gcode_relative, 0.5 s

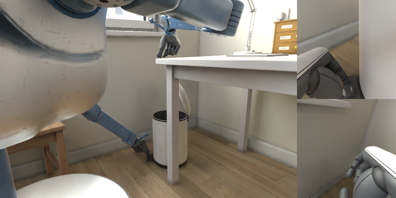R 887 234 737, -1 43 -90, 98 18 7, 17, tips 24 40 155, 24 94 157, 8 61 105, -14 58 93, -30 55 84. L 828 328 33, 35 -31 -88, -69 -72 -2, 0, tips 26 -58 174, 24 -74 176, 9 -64 89, -15 -61 80, -31 -60 72. Camera -146 -523 770, 74 63 -23, 64 -76 -3

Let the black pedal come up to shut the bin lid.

T1 G91 G1 X-29.2 Y-20.4 Z15.6 A-2.9 B0.1 C-0.2 S42.2
T1 M100 (thumb) -2.6 -13.3 20.0
T1 M100 (index) -1.9 15.7 21.4
T2 G91 G1 X-1.6 Y2.6 Z22.1
T2 M100 (thumb) 0.1 3.3 1.3
T2 M100 (index) 0.3 -3.5 0.8
T2 M100 (middle) -0.4 0.9 6.7
T2 M100 (ring) 0.4 2.0 5.3
T2 M100 (little) 1.0 1.6 5.1
